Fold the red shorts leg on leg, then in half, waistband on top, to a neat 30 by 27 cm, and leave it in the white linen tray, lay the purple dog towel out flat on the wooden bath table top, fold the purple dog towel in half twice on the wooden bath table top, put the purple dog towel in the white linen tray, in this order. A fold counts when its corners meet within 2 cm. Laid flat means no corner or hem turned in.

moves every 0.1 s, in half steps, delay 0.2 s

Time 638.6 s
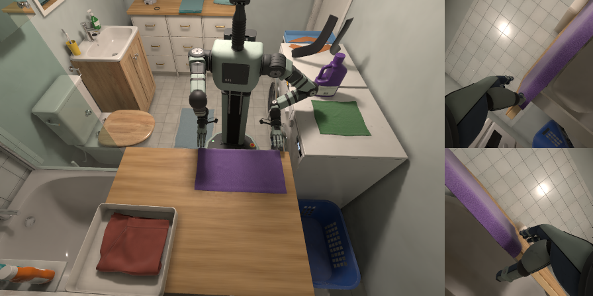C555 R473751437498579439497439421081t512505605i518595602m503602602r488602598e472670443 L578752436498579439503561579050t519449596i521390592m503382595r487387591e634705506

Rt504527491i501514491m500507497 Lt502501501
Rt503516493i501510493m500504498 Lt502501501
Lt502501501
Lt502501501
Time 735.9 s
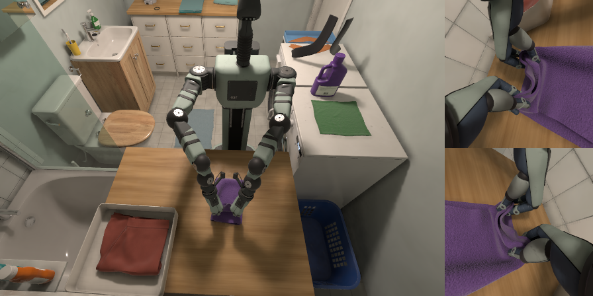C555 R495736332495599512545513412000t516535605i517549605m505546606r490540602e454661405 L517737331508599511560487579000t516465606i519453607m503458606r489462602e564667401

R508490496500496502500 L520490505502496498500
R506498496502496502500 L520496503
R506506492504498504500 L518504499502498498500
R506510488504498504500 L518510497502498496500
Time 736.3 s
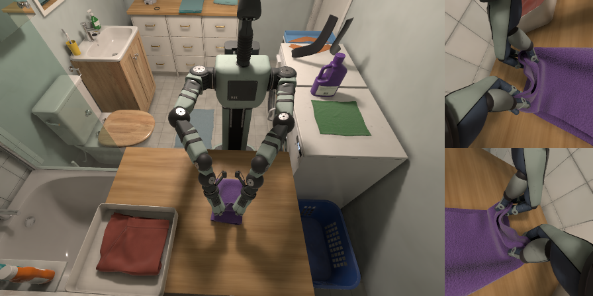C555 R497733331494599513547514413000t516535605i517549605m505546606r490540602e457660404 L520734332508599512559486580000t516465606i519453607m503458606r489462602e567665401

R504514488 L518516497504498496500
R502514492500498502500 L514512500502498496500
R496508496 L510506502
hold
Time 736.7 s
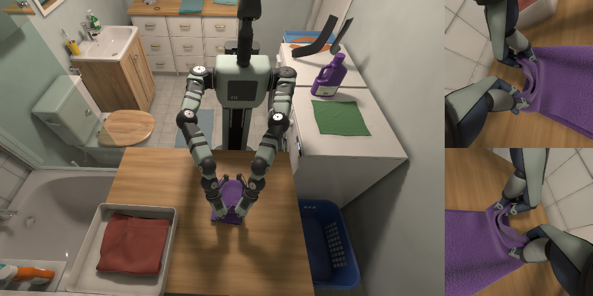C555 R499736328493599515548516414000t516535605i517549605m505546606r490540602e465662402 L522736330509599514557484580000t516465606i519453607m503458606r489462602e560667402

R496500504500500502500
hold
hold
R492506502 L508506506
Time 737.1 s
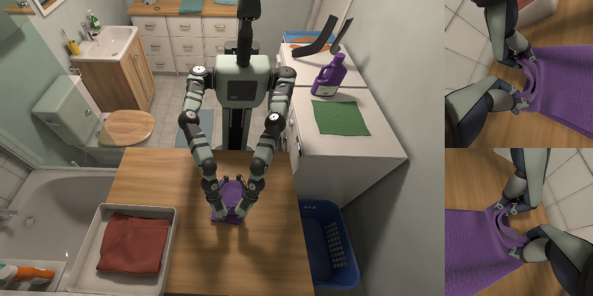C555 R499736328493599515548516414000t516535605i517549605m505546606r490540602e466663402 L522736329509599513557484580000t516465606i519453607m503458606r489462602e558667403

R490508502 L508510504
R488510502 L506514502498500500500
R488512500 L508514500
R488514498 L510516500498498500500
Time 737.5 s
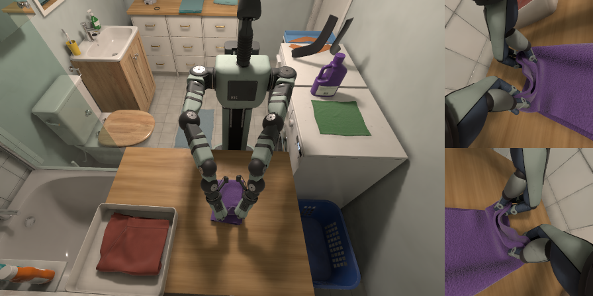C555 R498737327493599515548516414000t516535605i517549605m505546606r490540602e466664402 L521738329509599513557485580000t516465606i519453607m503458606r489462602e556669404

R488514498 L508518500
R486512500 L508514500498500498500
R486508502 L508510502498500498500
R488504502
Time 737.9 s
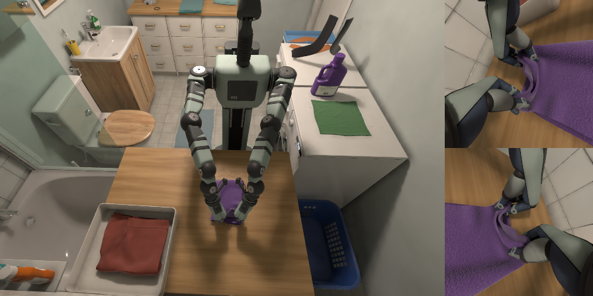C555 R498740326493599515548516414000t516535605i517549605m505546606r490540602e468666402 L521741327508599512557486581000t516465606i519452607m503458606r489462602e554672405

L512504506
R492502504
hold
Rt504542470i499474486 Lt504453468i496531483m501512492r500499500
